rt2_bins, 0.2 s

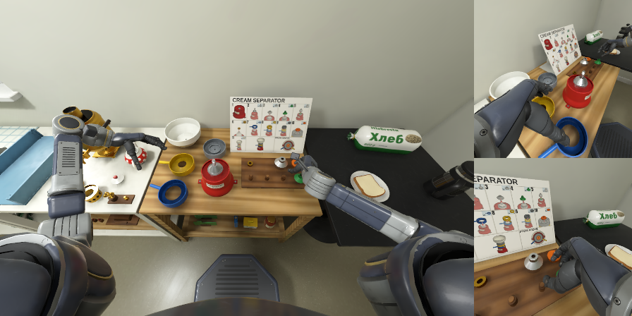R 511 -253 132, 42 30 -86, 72 -69 11, 21, tips 15 22 124, 16 72 125, 6 44 74, -9 40 66, -21 39 59. L 488 330 230, -31 -48 -82, -83 55 0, 96, tips 15 12 123, 21 -106 124, 4 -106 125, -13 -107 122, -28 -104 102. Base. Head 0 52. Camera 108 0 712, 61 0 -79, 0 -100 0

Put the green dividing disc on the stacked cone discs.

0 130 95 114 144 131 114 198 128 128 128 127 129 128 128 128 128 128 128 128 128 128 128 128 128 128 128 128 128 0 128 128 128 128 128 128 128 128 128 128 128 128 128 128 128 128 128 128 128 128
